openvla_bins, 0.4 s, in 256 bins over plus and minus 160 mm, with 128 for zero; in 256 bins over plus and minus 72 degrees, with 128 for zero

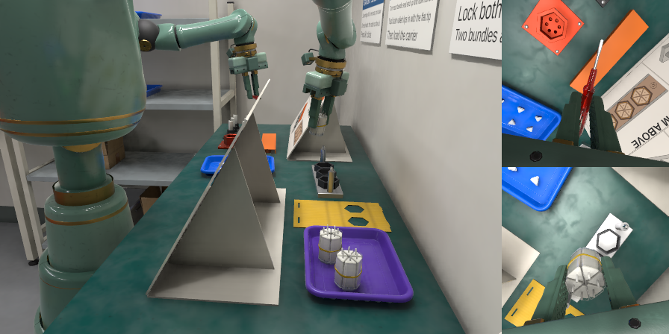R 167 -113 926, -11 88 46, 73 -25 64, 36. L 7 -230 1195, 16 93 32, 91 -26 31, 12. Base. Camera 360, -1 -94 -33

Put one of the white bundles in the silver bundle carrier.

143 155 121 115 156 130 0 125 119 158 127 106 134 0 128 128 128
